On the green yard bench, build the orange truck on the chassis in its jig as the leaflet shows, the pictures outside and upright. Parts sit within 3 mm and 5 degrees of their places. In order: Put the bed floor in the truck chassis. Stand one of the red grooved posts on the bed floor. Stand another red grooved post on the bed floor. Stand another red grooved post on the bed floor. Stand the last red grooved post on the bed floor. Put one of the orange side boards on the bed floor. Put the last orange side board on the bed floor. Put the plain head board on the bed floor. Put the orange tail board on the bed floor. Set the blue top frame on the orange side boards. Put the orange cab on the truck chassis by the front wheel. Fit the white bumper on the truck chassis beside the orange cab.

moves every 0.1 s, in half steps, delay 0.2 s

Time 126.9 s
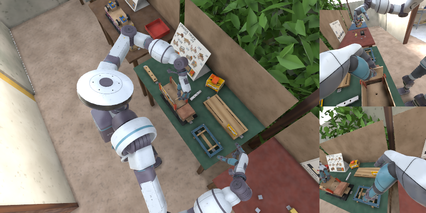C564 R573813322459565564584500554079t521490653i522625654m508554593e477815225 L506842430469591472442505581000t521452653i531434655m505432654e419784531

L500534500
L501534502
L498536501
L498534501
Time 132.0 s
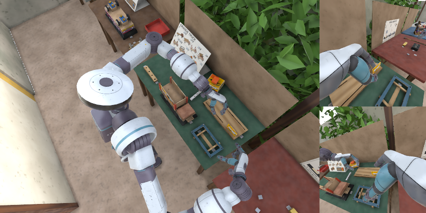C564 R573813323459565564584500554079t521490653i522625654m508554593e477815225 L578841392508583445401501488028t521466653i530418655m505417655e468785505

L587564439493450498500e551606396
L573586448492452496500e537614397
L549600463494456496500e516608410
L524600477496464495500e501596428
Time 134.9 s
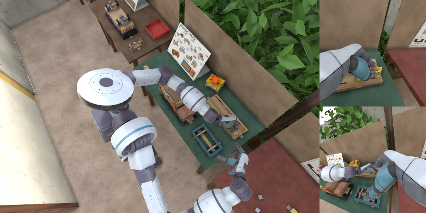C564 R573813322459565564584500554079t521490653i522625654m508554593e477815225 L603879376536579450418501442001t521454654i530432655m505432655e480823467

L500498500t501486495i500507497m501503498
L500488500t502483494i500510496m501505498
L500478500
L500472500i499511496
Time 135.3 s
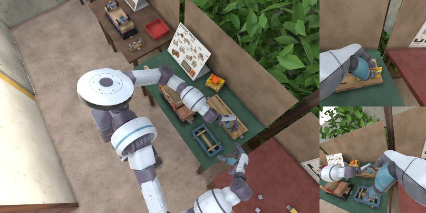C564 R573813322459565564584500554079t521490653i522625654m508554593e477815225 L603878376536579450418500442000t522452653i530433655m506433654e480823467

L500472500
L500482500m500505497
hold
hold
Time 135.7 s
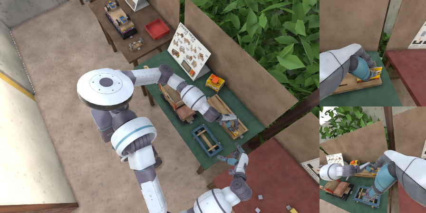C564 R573813322459565564584500554079t521490653i522625654m508554593e477815225 L603873376536579450418501442000t522452653i529433655m506433654e481821468

hold
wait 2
L502498499
hold
hold
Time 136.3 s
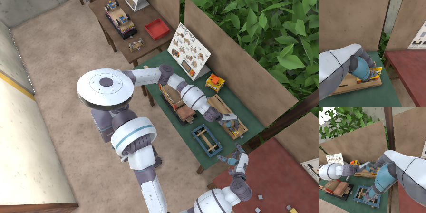C564 R573813322459565564584500554079t521490653i522625654m508554593e477815225 L603873376536579450418500442000t522452653i529433655m506433654e481821468

hold
L498482501e504486507
L495460504e506474517
L482436517500506500500e497464541
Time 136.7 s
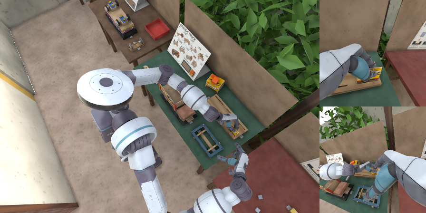C564 R573813322459565564584500554079t521490653i522625654m508554593e477815225 L603873376535579450418500442000t522452653i529433655m506433654e481820468

L463430529500514500500e482458565
L443428549499522498500e464450594
L424436564498528501500e447446611
L413452574498532501500e431446616
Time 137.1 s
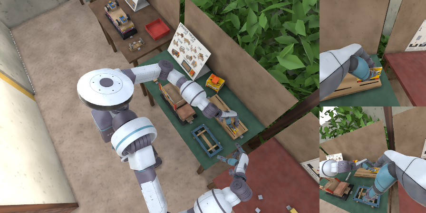C564 R573813322459565564584500554079t521490653i522625654m508554593e477815225 L598860380533579448415501447000t522452653i529433655m506433654e478812481

L410458577498534501500e424440612
L408468577500536500500e420432607
L408472577500536500500e417424600
L408472577498536501500e419412591
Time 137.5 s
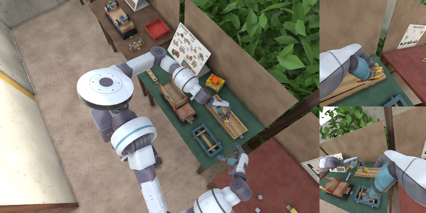C564 R573813323459565564584500554079t521490653i522625654m508554593e477815225 L577849397520579441405502470000t522452653i529433655m506433654e463800504

L412470576498536501500e421400579
L420476569498532501500e433398565
L429478560498528501500e445402548
L441484550498524501500e455418534
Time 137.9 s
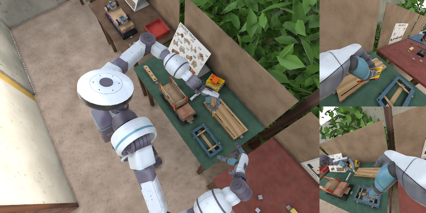C564 R573813322459565564584500554079t521490653i522625654m508554593e477815225 L560844410507578438400502491000t522452653i529433655m506433654e447783521

L453482543500522500500e462436525
L462488536501518502500e467462520
L466490530501514502500e467486515
L467488528500514500500e463502515
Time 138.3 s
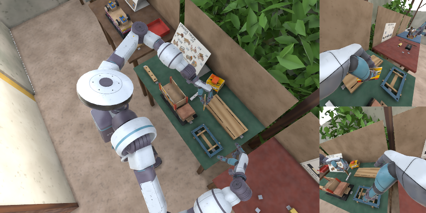C564 R573813322459565564584500554079t521490653i522625654m508554593e477815225 L548840420497578437400503507000t522452653i529433655m506433654e438770527

L464488531500516500500e455516515
L446488546500522500500e435532520
L428478562500528500500e417538524
L415474573498532501500e410538522
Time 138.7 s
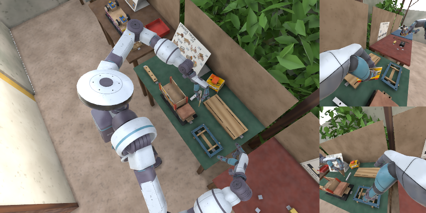C564 R573813322459565564584500554079t521490653i522625654m508554593e477815225 L540838426490578438402502518000t522452653i529433655m506433654e428772530

L411474574498536501500e415528518
L409472575498536501500e422516514
L409474573498536501500e429508509
L409474573498536501500e435500507
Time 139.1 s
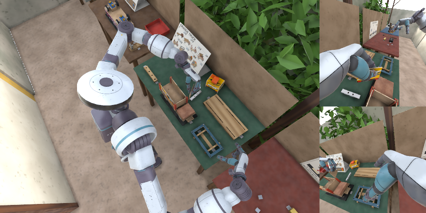C564 R573813323459565564584500554079t521490653i522625654m508554593e477815225 L521832440477577441409504540000t522452653i529433655m506433654e409778535

L409472575500536500500e443494507
L409476575501536502500e447492505
L409478575499536503500e451490504
L407488576499534503500m500504499e450490502
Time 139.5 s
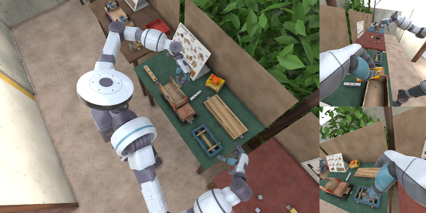C564 R573813322459565564584500554079t521490653i522625654m508554593e477815225 L501826456465577447421506562000t522452653i529433655m506433654e395777536

L409506573499532503500e454496501
L424528562501528502500e466504499
L444548546501522502500e482508498
L469556527e495514497
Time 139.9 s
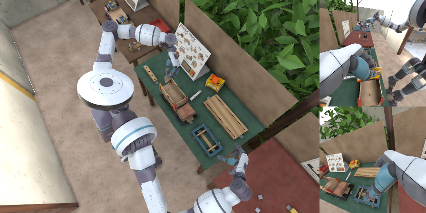C564 R573813322459565564584500554079t521490653i522625654m508554593e477815225 L480825472453577456439508579000t521452653i529433655m506433655e384776537

L489546512
L499528503
L500510500501502502500
hold
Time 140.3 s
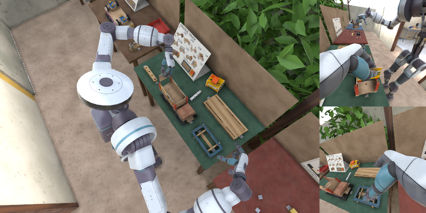C564 R573813322459565564584500554079t521490653i522625654m508554593e477815225 L476834476451576458443508582000t521452653i529433655m506433655e383779536

hold
hold
hold
L501502502
L501508502501500497500
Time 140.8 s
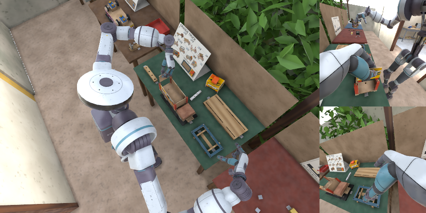C564 R573813322459565564584500554079t521490653i522625654m508554593e477815225 L476834476450576459444507582000t521452653i529433655m506433655e383779536

L501510504501498497500
L501512504501498497500
L501512502
L500512500
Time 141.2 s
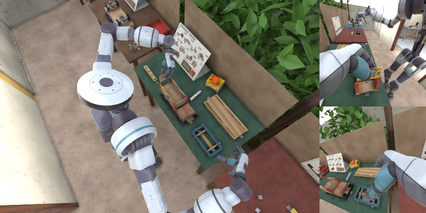C564 R573813322459565564584500554079t521490653i522625654m508554593e477815225 L476836477451577459443507582000t521452653i529433655m506433655e383779536

L500510500
L500510500
L500510500
L500510500
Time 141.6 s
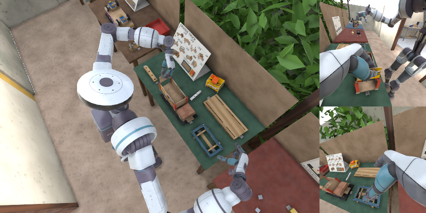C564 R573813322459565564584500554079t521490653i522625654m508554593e477815225 L476839477451577459443507582000t521452653i529433655m506433655e383780536

L500512500
L500512500
L500510500
L501508502
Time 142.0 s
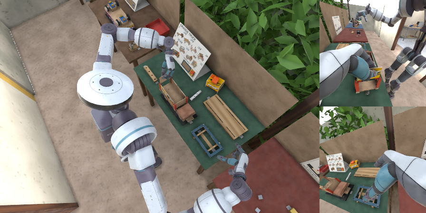C564 R573813322459565564584500554079t521490653i522625654m508554593e477815225 L476841477451577459443507582000t521452653i529433655m506433655e383781536

hold
L500502500
hold
hold
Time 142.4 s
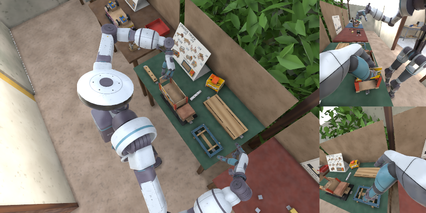C564 R573813322459565564584500554079t521490653i522625654m508554593e477815225 L476842477451577459443507582000t521452653i529433655m506433655e383782536

L500512500
L500524500
L500534500
L500534500t502486495m501505497e506506498
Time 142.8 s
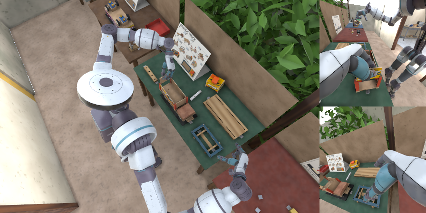C564 R573813322459565564584500554079t521490653i522625654m508554593e477815225 L476845477451577459443507582000t521452653i529433655m506433655e384783536

L498536501
L500534500
L499538498
L500534500
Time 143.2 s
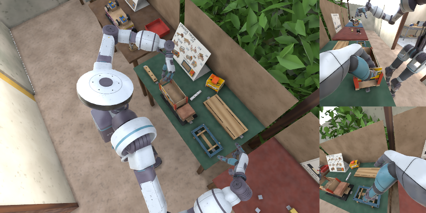C564 R573813322459565564584500554079t521490653i522625654m508554593e477815225 L476852477451577459443507582000t521452653i529433655m506433654e385785535

L498530501
L498528501
L500522500
L500516500t501489497i500508497m500504499
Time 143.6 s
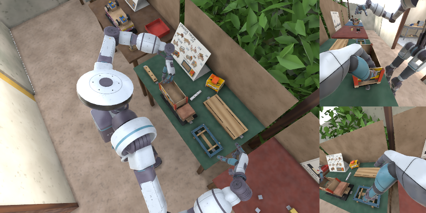C564 R573813322459565564584500554079t521490653i522625654m508554593e477815225 L475859477451577459443507582000t521452653i529433655m506433654e386788535

L500508500t500496499i500503499m500501500
Lt500501500i500499500m500500499
Lm500499500
Li500499500
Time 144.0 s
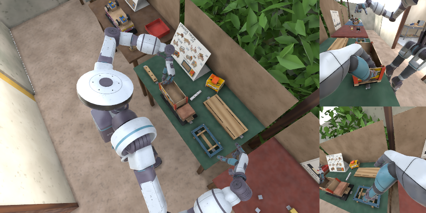C564 R573813322459565564584500554079t521490653i522625654m508554593e477815225 L475861477451577459443507582001t521454653i530432655m506432654e386788534

Lt500501500i500499500m500499500
Lt500503500i500497500m500497500
Lt500508500i500492500m500492500
Lt500506500m500493500
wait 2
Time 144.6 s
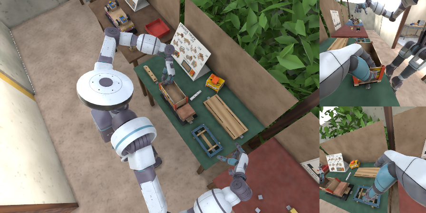C564 R573813322459565564584500554079t521490653i522625654m508554593e477815225 L475861477451577459443507582013t521459653i530426655m506426654e386788534

hold
L503496501t500501500i500499500m500499500
L508482506t500504500i500496500m500497500
L514464510m500497500e510482505
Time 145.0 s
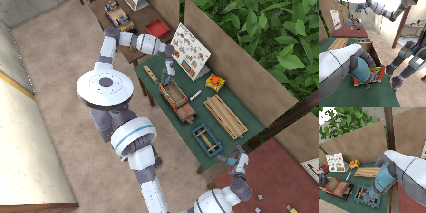C564 R573813322459565564584500554079t521490653i522625654m508554593e477815225 L475861477451577459443507582017t521461653i530423655m506423654e386788534

L518452515i500498500
L518450517
L514466510
hold
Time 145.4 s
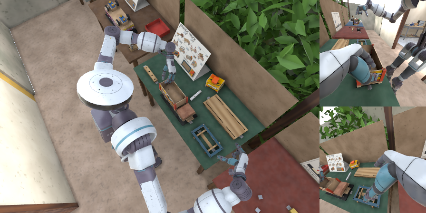C564 R573813322459565564584500554079t521490653i522625654m508554593e477815225 L478853479452577459443507582024t521464653i530420655m506420654e388785535

L500500500
hold
L501496502
L501476502
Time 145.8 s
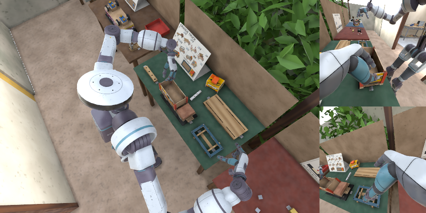C564 R573813322459565564584500554079t521490653i522625654m508554593e477815225 L480850480452577459443507582024t521464653i530420655m506420654e388785535

L503452501
L502440499
L499446498e497476503
L497466499
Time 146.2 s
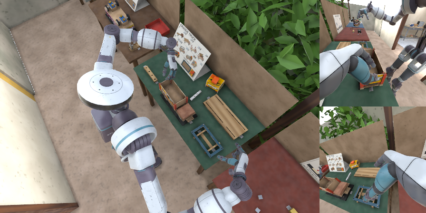C564 R573813323459565564584500554079t521490653i522625654m508554593e477815225 L480843480452578459443507582024t521464653i530420655m506420654e387782536

L498488501499500503500
hold
hold
L502498499
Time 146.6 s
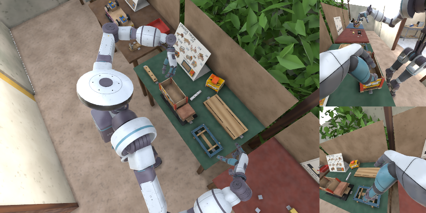C564 R573813322459565564584500554079t521490653i522625654m508554593e477815225 L480838480451577459443507582024t521464653i530420655m506420654e387780536

B498497500
B495493500
B492487500
B489482499
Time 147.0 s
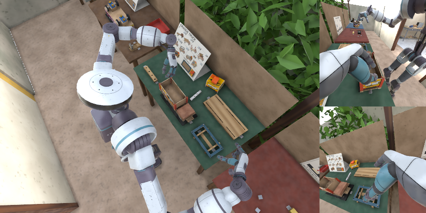C564 R573813322459565564584500554079t521490653i522625654m508554593e477815223 L480838479451577459443507582024t521464653i530420655m506420654e387780535

B486477499
B484473499
L499500498 B482470499
B480467499
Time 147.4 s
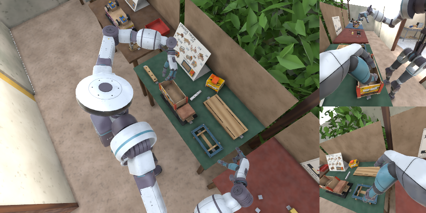C564 R573813310459565564584500554079t521490653i522625654m508554593e477815212 L480838468451577459443507582024t521464653i530420655m506420654e387780524

B478465499
B477463499
B476462499
B476462499
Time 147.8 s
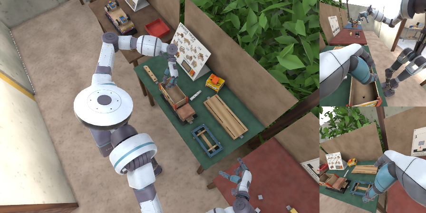C564 R573813295459565564585500553079t521490653i522625654m508554593e476815195 L481838453451577459443507582024t521464653i530420655m506420654e388780507

B477462498
B478464498
B479466499
B481469499
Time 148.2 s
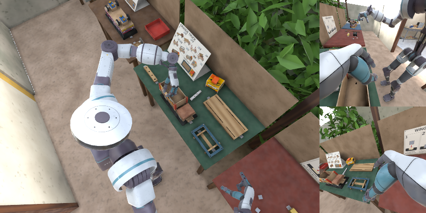C564 R573813275460565565585500553079t521490653i522625654m508554593e476815176 L481838434450577460444507582024t521464653i530420655m506420654e389780488

B483473499
B486477499
B489481500
B492486500
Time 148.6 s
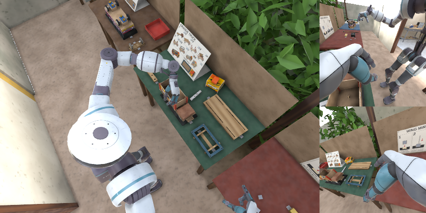C564 R573813260460565565585500553079t521490653i522625654m508554593e475815162 L481837418450577460444507583024t521464653i530420655m506420654e389780475

B494491500
hold
hold
hold
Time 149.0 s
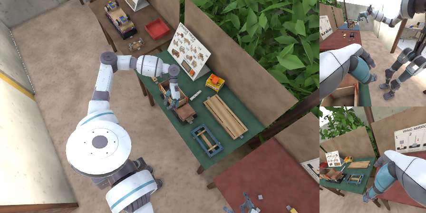C564 R573813253460565565585500553079t521490653i522625654m508554593e475815157 L482838412450577460444507583024t521464653i530420655m506420654e389780470

hold
hold
hold
hold
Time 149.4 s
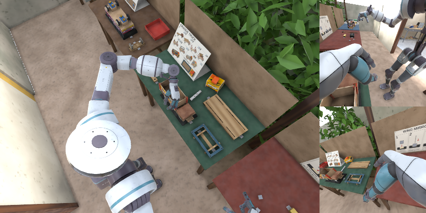C564 R573813254460565565585500553079t521490653i522625654m508554593e475815157 L482838413450577460444507583024t521464653i530420655m506420654e389780470

hold
hold
hold
B500504500
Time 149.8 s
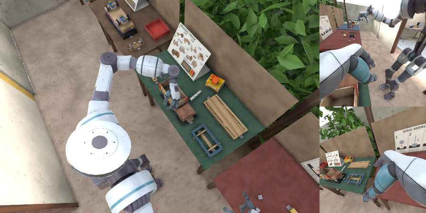C564 R573813254460565565585500553079t521490653i522625654m508554593e475815157 L481838413450577460444507583024t521464653i530420655m506420654e389780470

B500511501
B499518501
B499525501
B499530502
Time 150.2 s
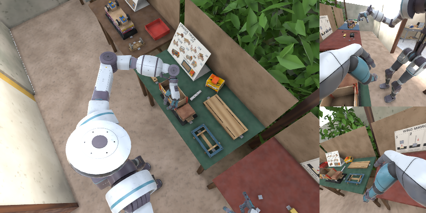C564 R571814256459565565585500553079t521490653i522625654m508554593e473815161 L480837415450577460444507583024t521464653i530420655m506420654e387780473

B500533502
B499534502
B499533502
B499529502
